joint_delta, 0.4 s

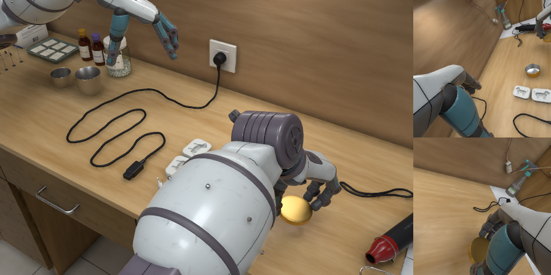R joints 105 30 -72 77 -126 66 -140, 941 -93 79, -5 4 -100, 99 15 -5, 60, tips 21 15 153, 30 94 154, 6 96 154. L joints 77 53 -25 122 51 -97 40, 702 302 223, 0 0 -100, -100 0 0, 119, tips 22 14 152, 30 -130 154, 6 -130 154. Torso joints 349. Camera 649 -553 691, 18 74 -65, 97 -24 0

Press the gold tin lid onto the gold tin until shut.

R507454489532492550572485t501506500i500497500m500498500
